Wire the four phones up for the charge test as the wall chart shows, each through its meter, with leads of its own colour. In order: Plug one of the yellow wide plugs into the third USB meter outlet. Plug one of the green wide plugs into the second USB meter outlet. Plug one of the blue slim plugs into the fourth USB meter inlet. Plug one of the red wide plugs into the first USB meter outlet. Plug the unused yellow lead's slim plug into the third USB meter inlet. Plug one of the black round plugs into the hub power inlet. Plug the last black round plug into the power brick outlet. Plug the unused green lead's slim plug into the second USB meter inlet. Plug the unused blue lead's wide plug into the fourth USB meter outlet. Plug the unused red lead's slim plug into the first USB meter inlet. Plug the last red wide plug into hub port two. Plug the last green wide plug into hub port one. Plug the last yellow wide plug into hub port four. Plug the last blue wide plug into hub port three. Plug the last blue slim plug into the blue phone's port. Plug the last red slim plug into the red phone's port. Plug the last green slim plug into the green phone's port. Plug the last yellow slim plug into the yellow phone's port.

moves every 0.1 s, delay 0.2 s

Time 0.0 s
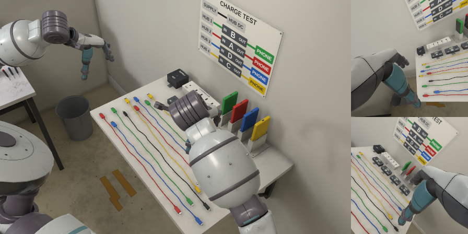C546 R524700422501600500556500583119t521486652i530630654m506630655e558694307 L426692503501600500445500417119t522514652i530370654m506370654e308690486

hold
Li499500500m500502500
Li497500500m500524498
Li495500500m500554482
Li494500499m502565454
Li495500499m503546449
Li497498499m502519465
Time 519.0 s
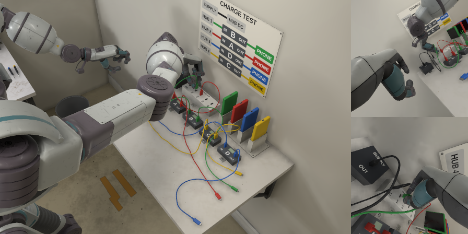C546 R529747540529585456577506563003t526541654i526571655m509556578e483671436 L440736561554581522424558470013t524466633i526419635m509445593e302636533

R499502499
R498502498
R497502498
R497501498
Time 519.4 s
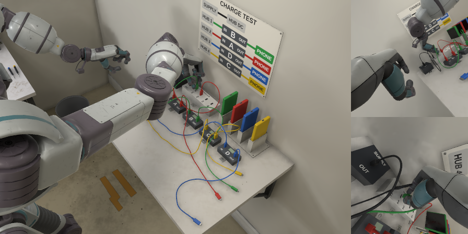C546 R529748541529585456577506563003t526541654i526571655m509556578e482671436 L440736561554581522424558470013t524466633i526419635m509445593e302636533

R498501498500499501500
R499501499500497501500
R500501499500495500500
R501501500500496500500
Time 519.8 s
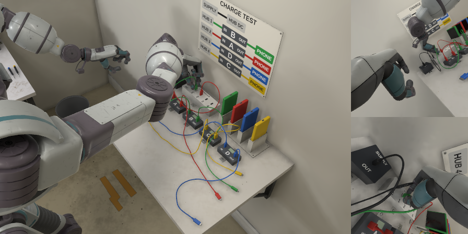C546 R528748540530585457576506564003t527541654i525571655m509556578e485672434 L440736561554581522424558470013t524466633i526419635m509445593e302636533

R503502501500499500500
R503502503500505501500
R503503503500510500500
R501503502500506500500
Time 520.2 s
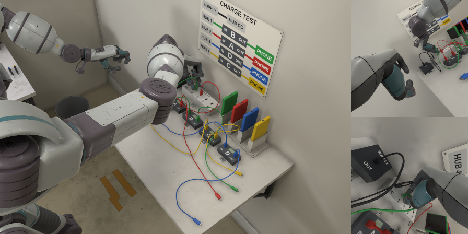C546 R528748540531585458574506567003t527541654i526571655m509556578e484672434 L440736561554581522424558470013t524466633i526419635m509445593e302636533

R499503500500498500500
hold
hold
hold
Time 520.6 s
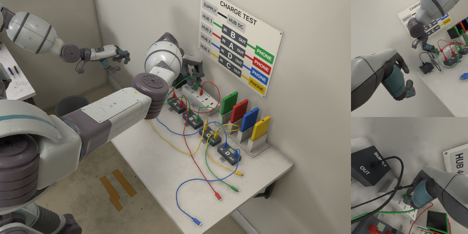C546 R528748541528585456578507562002t526541654i526571655m509556578e481672436 L439736562554581522424558470013t524466633i526419635m509445593e302636533

hold
R500502500
hold
hold
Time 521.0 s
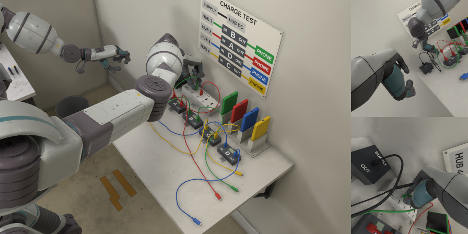C546 R528748541529585457577506564002t526541654i526571655m509556578e483672436 L440736561554581522424558470013t524466633i526419635m509445593e303636533

Rt501519494
R501503499499501500500t499519494
R500504499499503500500t498519494
R500504499500504500500
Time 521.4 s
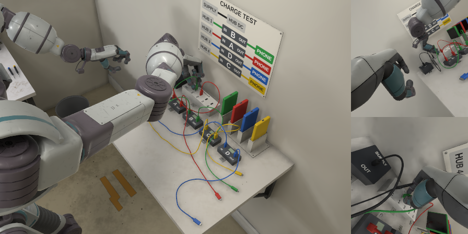C546 R528748541529585457577506564002t526541654i526571655m509556578e483672436 L440736561554581522424558470013t524466633i526419635m509445593e302636533

R499505499500502500500
R499505499500500500500
R498506499
R498506498
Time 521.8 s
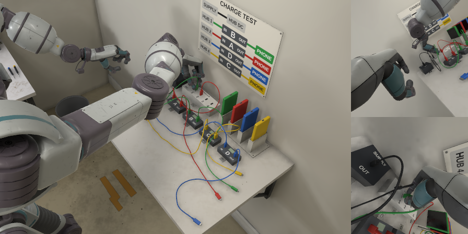C546 R528749541527585455579506561002t522541653i525572655m509556578e480672437 L440736561554581522424558470013t524466633i526419635m509445593e303636533

hold
hold
hold
hold
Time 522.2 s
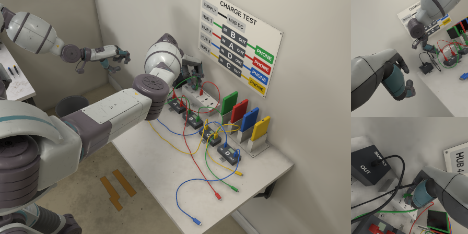C546 R528749541528585456579506561002t522542653i525573655m509556578e480672437 L440736561554581522424558470013t524466633i526419635m509445593e303636533

hold
R500505499
R500504499499502500500
R500504500499506500500
R500504500500507501500
R499504500500502501500
R499504499500495500500
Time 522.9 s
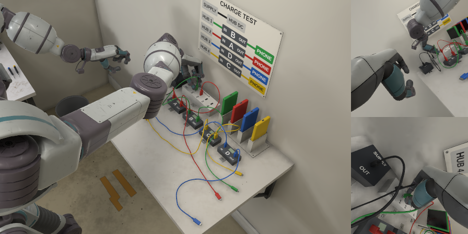C546 R528749541526585454582506557002t521542653i525573655m509556578e476671440 L440736561554581522424558470013t524466633i526419635m509445593e302636533

R499504498500491500500
R499504497499491501500
R499504498499497501500
R499505500500504501500
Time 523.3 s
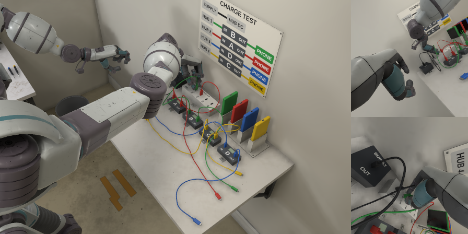C546 R528749541528585456579505561002t522542653i525573655m509556578e480672437 L440736561554581522424558470013t524466633i526419635m509445593e302636533

R498505500500505501500
R498506499
hold
hold
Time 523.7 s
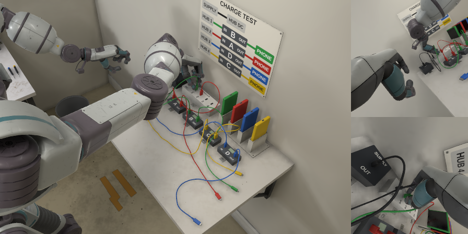C546 R528749541527585456580506560001t522543653i525573655m509556578e479672438 L440736561554581522424558470013t524466633i526419635m509445593e302636533

hold
hold
hold
Rt506523493
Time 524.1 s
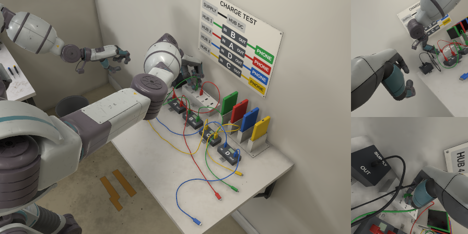C546 R528749541527585456580506560001t522543653i525573655m509556578e479672438 L440736561554581522424558470013t524466633i526419635m509445593e303636533

Rt507525492
Rt507524492
Rt507522492i503478492
Rt506521493
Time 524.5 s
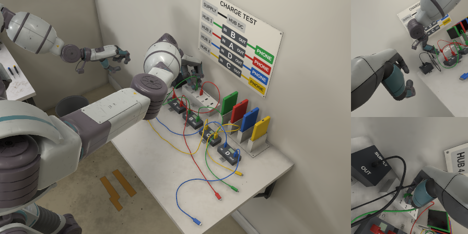C546 R527749541527585456580506560000t523545653i525574656m509556578e479672438 L440736561554581522424558470013t524466633i526419635m509445593e302636533

hold
hold
hold
hold
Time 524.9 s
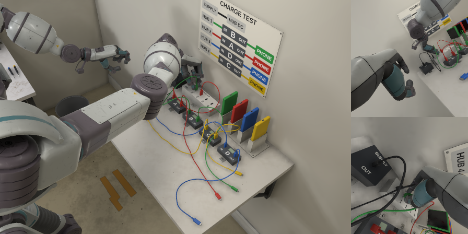C546 R527749541527585455580506560001t524544653i526574656m509556578e479672438 L440736561554581522424558470013t524466633i526419635m509445593e302636533

R500506498
R500507498
R500508497
hold
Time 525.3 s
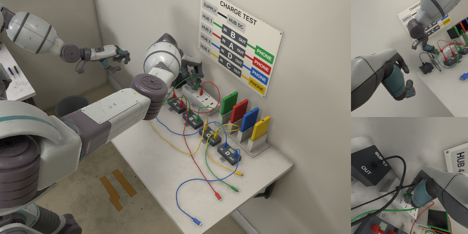C546 R527749541527585456580506560000t524544653i526575656m509556578e479672437 L440736561554581522424558470013t524466633i526419635m509445593e302636533

R500509497
R500510498
R500511498
hold
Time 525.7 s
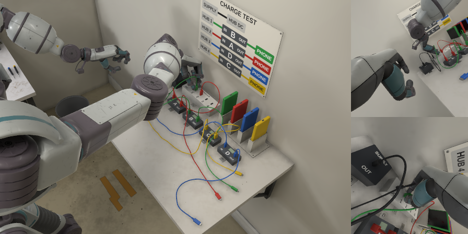C546 R527750540527585456580506560001t524545653i525575656m509556578e480673437 L440736561554581522424558470013t524466633i526419635m509445593e303636533

R499507498
hold
hold
R500507499
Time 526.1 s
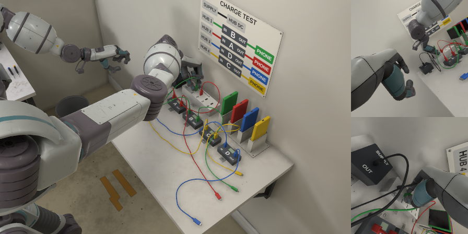C546 R527751540527585456580506560000t525545653i525575656m509556578e479673437 L440736561554581522424558470013t524466633i526419635m509445593e302636533

hold
hold
R500505499t497497500i499499499m500499511
R500503500t496493500i498503499
Rt496488500i497507499
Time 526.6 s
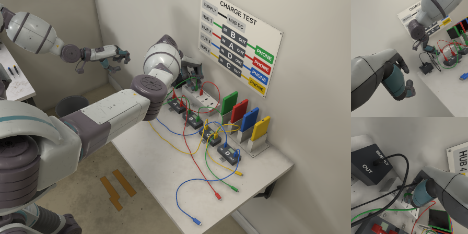C546 R527751540527585456580506560000t524545653i525575656m509556578e479673437 L440736561554581522424558470013t524466633i526419635m509445593e302636533

R500499500t498486500i497510499
Rt500491500i498509499m500500503e500495502
Rt501496500i499504500
hold
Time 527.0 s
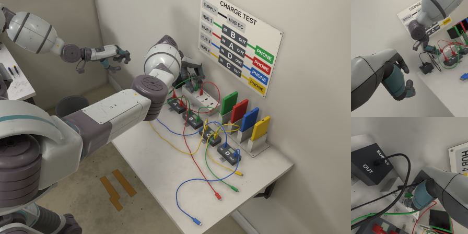C546 R527751540527585455580506560015t520533653i523582655m509555589e479673437 L440736562554581522424558470013t524466633i526419635m509445593e302636533

Rm500499502
hold
R500499500
R497492504
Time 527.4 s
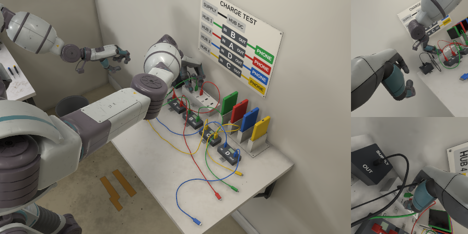C546 R527751540527585455580507560021t521529653i522587655m509555592e479672438 L440736561554581522424558470013t524466633i526419635m509445593e302636533

R494483508
R488470514
R483461515
R476456510502501501500
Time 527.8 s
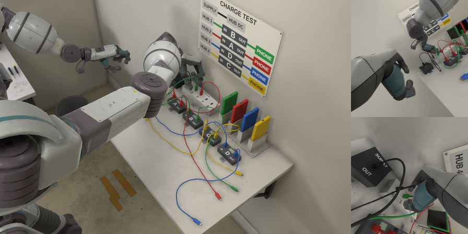C546 R526747542527585455580506560021t521529653i522587655m509554593e479670439 L440735561554581522424558470013t524466633i526419635m509445593e302636533

R472461499504501502500e527490487
R471475485507501504500e542498473
R471489475510501507500e548501464
R468498468512501509500e546509458
